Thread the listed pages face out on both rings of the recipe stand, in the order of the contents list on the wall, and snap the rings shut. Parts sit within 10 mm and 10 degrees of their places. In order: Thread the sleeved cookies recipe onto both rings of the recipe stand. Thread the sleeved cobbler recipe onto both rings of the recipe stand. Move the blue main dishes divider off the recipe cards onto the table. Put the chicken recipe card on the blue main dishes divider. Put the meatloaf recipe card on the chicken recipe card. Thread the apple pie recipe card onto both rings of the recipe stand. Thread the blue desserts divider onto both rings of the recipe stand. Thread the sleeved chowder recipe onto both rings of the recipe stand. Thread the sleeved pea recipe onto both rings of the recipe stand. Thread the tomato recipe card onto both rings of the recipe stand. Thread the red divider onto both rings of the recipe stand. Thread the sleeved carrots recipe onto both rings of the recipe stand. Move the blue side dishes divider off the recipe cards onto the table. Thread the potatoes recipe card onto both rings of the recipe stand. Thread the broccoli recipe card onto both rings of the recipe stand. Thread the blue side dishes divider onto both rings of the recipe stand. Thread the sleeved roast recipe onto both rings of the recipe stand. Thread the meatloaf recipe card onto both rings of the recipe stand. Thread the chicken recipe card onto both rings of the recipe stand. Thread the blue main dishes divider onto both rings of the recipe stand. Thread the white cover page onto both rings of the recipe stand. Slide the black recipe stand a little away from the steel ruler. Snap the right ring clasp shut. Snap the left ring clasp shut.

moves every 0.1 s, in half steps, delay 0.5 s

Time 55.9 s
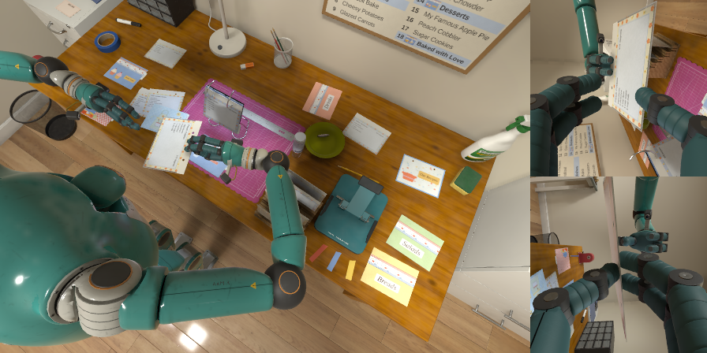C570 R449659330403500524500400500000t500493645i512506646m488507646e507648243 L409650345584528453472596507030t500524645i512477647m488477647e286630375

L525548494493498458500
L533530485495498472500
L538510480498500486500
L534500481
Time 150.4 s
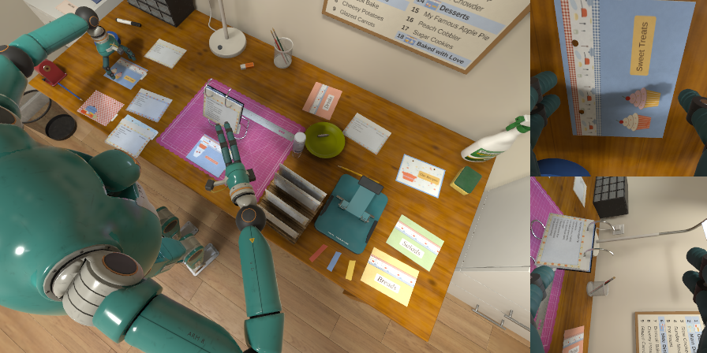C570 R472663333469515594505402517119t500431646i512568647m488568647e493642205 L337728467500600500448500414109t500564646i512438647m488437647e307653400

hold
L500502500
L500504500
hold
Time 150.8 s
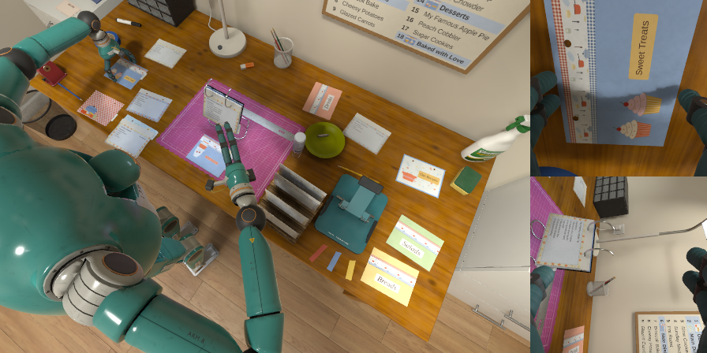C570 R472663333469515594505402518119t500431646i512568647m488568647e493642205 L337732466500600500449500414109t500564646i512438647m488437647e308655400

hold
hold
hold
L500502500t500499500
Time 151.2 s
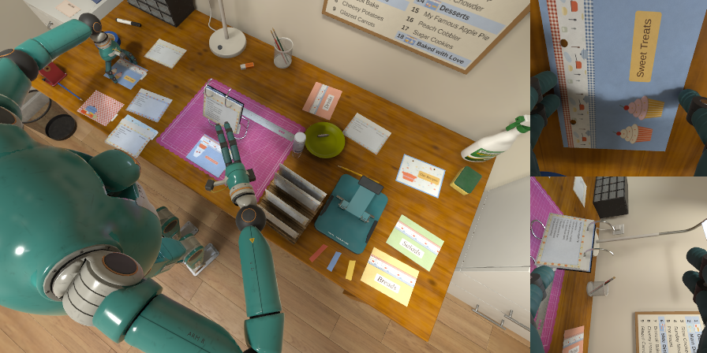C570 R472663333469515594505402517119t500431646i512568647m488568647e493642205 L336734467500600500449500414109t500564646i512438647m488437647e309656400

hold
L500504500
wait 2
Lt500495500i500504500m500503500
Lt500488500i500511500m500511500
Li500512500m500511500
L500502498t500491500i500506500m500512500
Lt500501501i500502501m500501501
L500502498t500497501i500504501m500504501
L500504500t500493502i500507501m500507501
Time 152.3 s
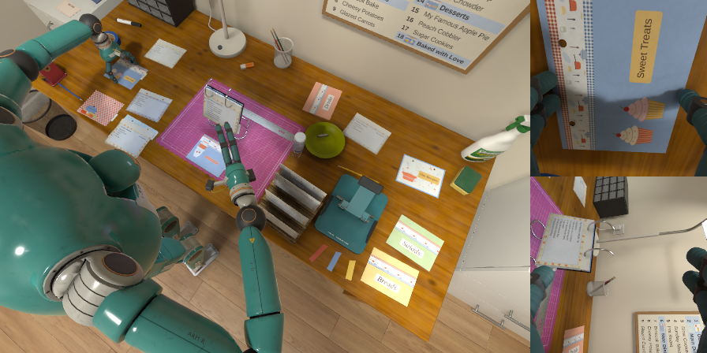C570 R472663333469515594505402518119t500431646i512568647m488568647e493642205 L336734466500600501449501414106t500562645i512439647m488438647e309656399

L500504500
Li500507501
hold
hold
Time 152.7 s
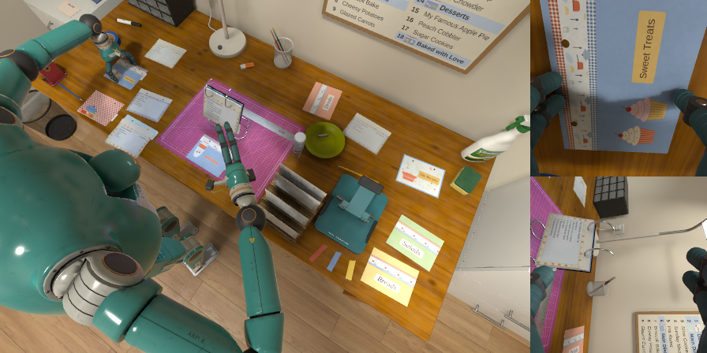C570 R472663333469515594505402518119t500431646i512568647m488568647e493642205 L337734466500600501449501414099t500559645i512443647m488442647e308656399

hold
L500498498
L500492498
L500486500
L500478500
L501466489500502500500
L504458474500504498500
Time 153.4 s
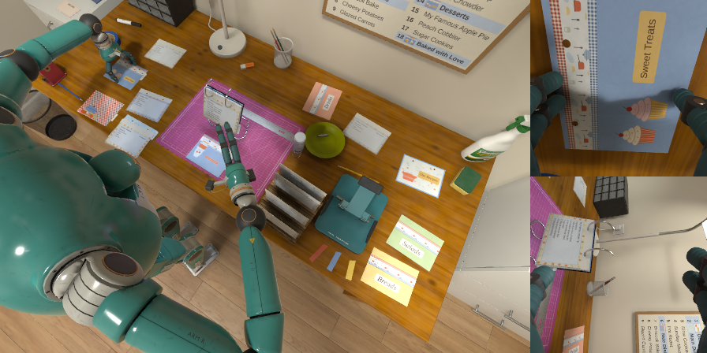C570 R472663333469515594505402518119t500431646i512568647m488568647e493642205 L337734466500600500449500414098t500559646i512443647m488443647e309656400

L510468442495508495500
L516480411492510492500
L518486394494514493500
L517486390500518498500
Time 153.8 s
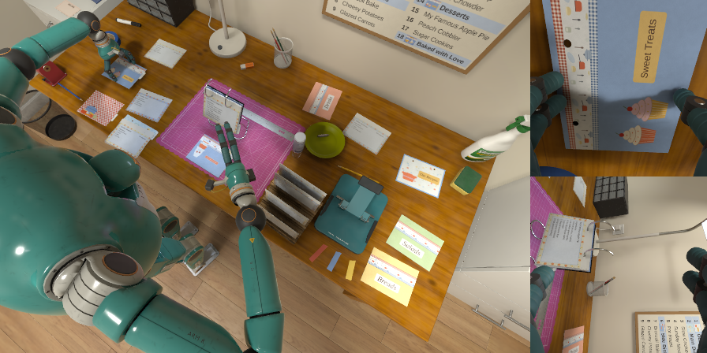C570 R472663333469515594505402517119t500431646i512568647m488568647e493642205 L337731466500600500449500414098t500559646i512444647m488444647e307655399

L514488395503520503500
L512490410503520505500
L510492433501514506500
L506494459500508502500
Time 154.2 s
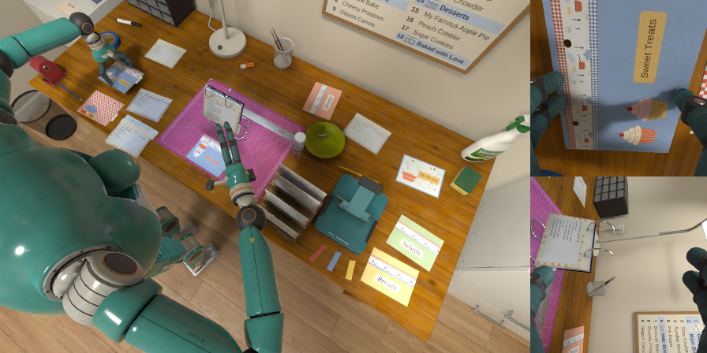C570 R472663333469515594505402517119t500431646i512568647m488568647e493642205 L339724452504600498444500417098t500559646i512444647m488444647e296649396

L503498481500504500500
hold
hold
hold
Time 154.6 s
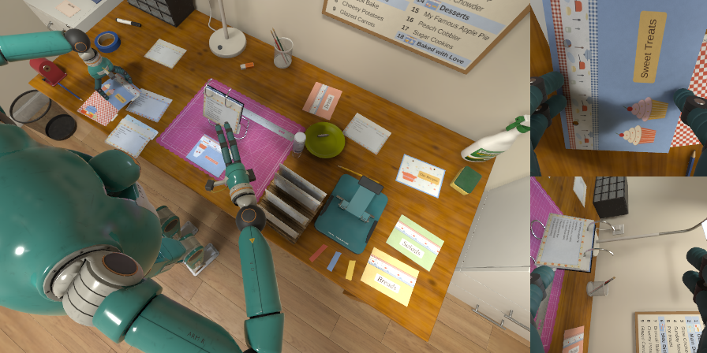C570 R472663333469515594505402517119t500431646i512568647m488568647e493642205 L342722431501600500433501426098t500559646i512444647m488444647e285639390

L500500500 B497498505
B489494520
B479489538
B472486550
B472486550
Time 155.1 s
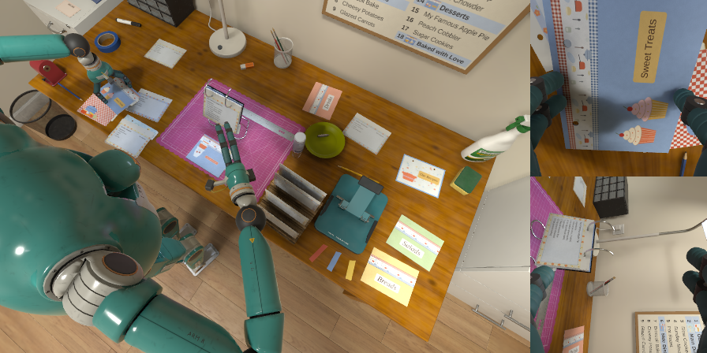C570 R472663333469515594505402518119t500431646i512568647m488568647e493642205 L342721428500600500431500428098t500559646i512444647m488444647e284637389

B478488540
B488493522
hold
hold
